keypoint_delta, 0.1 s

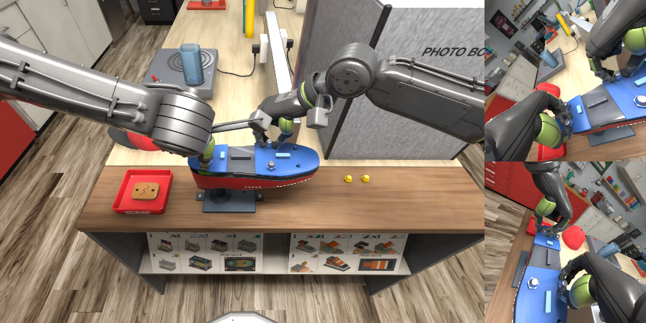R 63 383 377, -2 100 1, -89 -3 45, 11, tips 14 34 124, 24 61 125, 6 59 125, -10 40 61, -21 40 55. L -77 383 325, -1 100 2, 19 2 -98, 9, tips 11 -33 124, 24 -58 126, 6 -56 124, -10 -40 60, -21 -40 55. Base. Head 0 50. Camera 1388, 0 77 64, 100 0 0

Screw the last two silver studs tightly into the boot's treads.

R500501498485500503514500504t502515495i498491497m500493497r500500498l500500499 L498500500495500509514501491t505489497i498511496m500504499r500499497l500500498 B500500500
